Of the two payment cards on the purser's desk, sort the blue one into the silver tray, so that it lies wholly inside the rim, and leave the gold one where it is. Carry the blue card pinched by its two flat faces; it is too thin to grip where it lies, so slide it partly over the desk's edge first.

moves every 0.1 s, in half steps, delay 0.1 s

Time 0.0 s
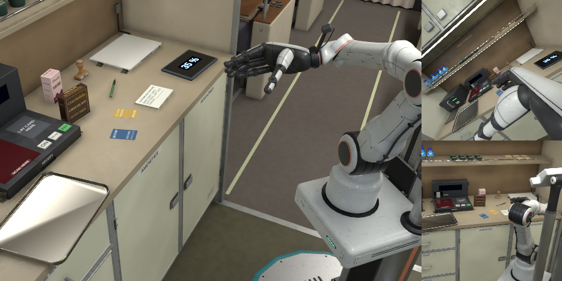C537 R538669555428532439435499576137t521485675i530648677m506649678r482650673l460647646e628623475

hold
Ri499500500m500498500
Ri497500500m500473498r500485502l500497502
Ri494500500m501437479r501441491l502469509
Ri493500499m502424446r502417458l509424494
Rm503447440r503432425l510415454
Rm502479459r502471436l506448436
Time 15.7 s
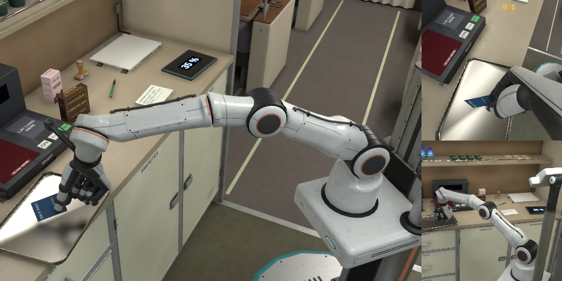C537 R413730481446577466529555578000t519558676i523576678m509563594r486559583l469558576e543661496

Rt500498500i500501500
Rt500498500i500502500
Rt501497500i500503500
Rt501493500i499507500m500500503r500499503l500499502
Rt502488500i498513500m500501505
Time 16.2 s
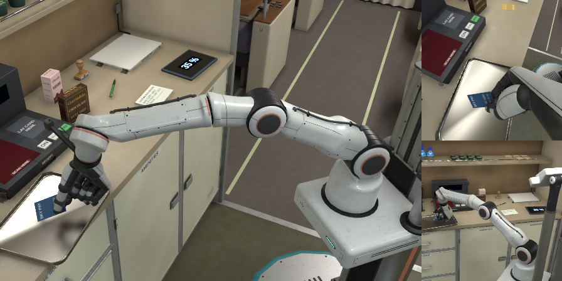C537 R413730481446577466529555578000t519554676i524578678m509563594r486559584l469558576e543661496

Rt501485500i498515500m500501505l500499502
Rt501489500m500500503r500500503l501500502
Rm500500503l501500502
Rm500500503r500500503l501500502
Rr500500503l500500502
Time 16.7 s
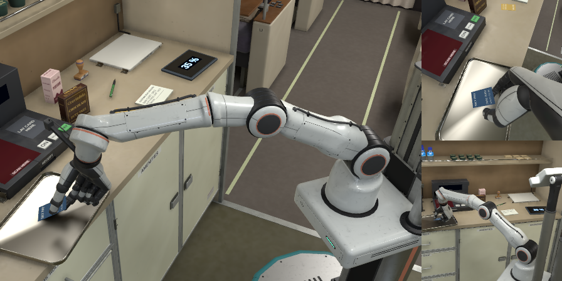C537 R413730481446577466529555578020t521538676i522594678m509564601r486558588l469557580e543661496

Rm500499502r500500503l500500502
Rr500500503l500500502
Rm500499502r500500503l501500502
R506498501
R516498503m500499502l501499501
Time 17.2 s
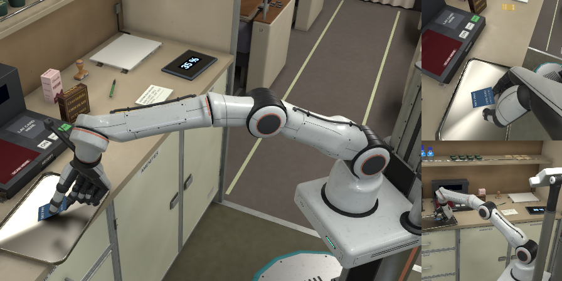C537 R413730481446577466529555578020t521538676i522595678m509562604r486558593l469557583e543661496

R525496503l500499501
R529494505
R533486504l501499501
R540466505
R546444501501500498500
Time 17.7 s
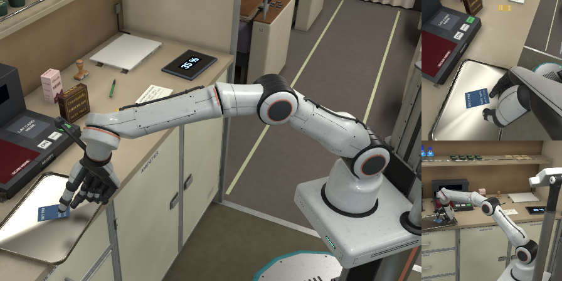C537 R420728482446577465529555578019t521538676i522595678m509561606r486558594l470555584e548652497

R549426494503500495500
R552418489504500491500
R551416484507500490500
R548424483506500492500
R538438485503500493500
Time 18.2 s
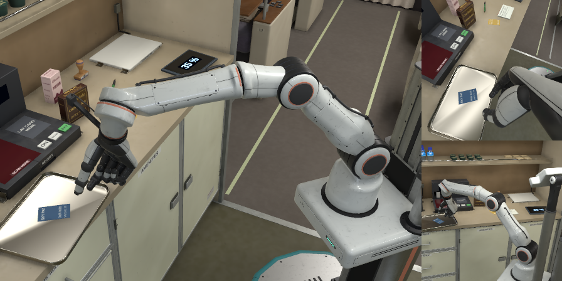C537 R433708479450580468531551580019t521538676i522595678m509561606r486558594l470555585e558640497

R525460490503500495500
R511482494502500496500
hold
R501500503
hold
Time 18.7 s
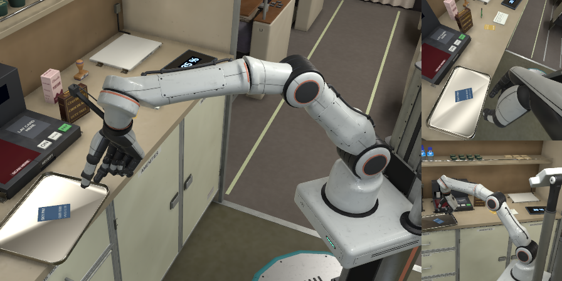C537 R437701477452582469533549581019t521538676i522595678m509561606r486558594l470555585e561638496

hold
hold
R502498501
hold
hold
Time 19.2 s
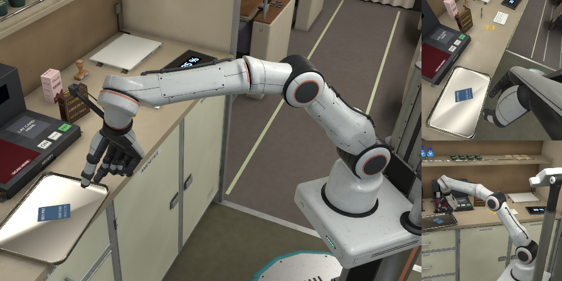C537 R438701478452582469533549581019t521538676i522595678m509561606r486558594l470555585e561638496

hold
hold
hold
hold
hold
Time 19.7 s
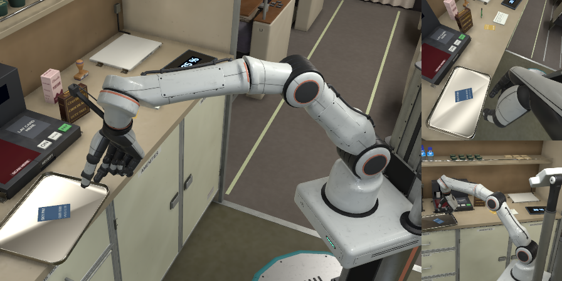C537 R438701478452582469533549581019t521538676i522595678m509561606r486558594l470555585e561638496

hold
hold
hold
hold
hold
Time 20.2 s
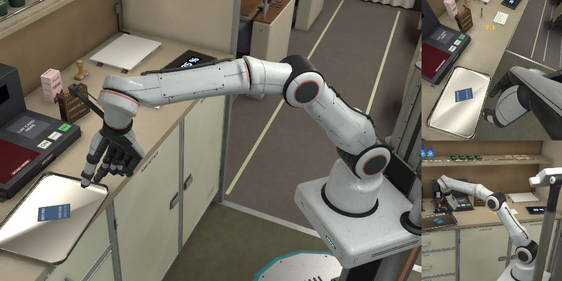C537 R438701478452582469533549581019t521538676i522595678m509561606r486557594l470555585e561638496

done
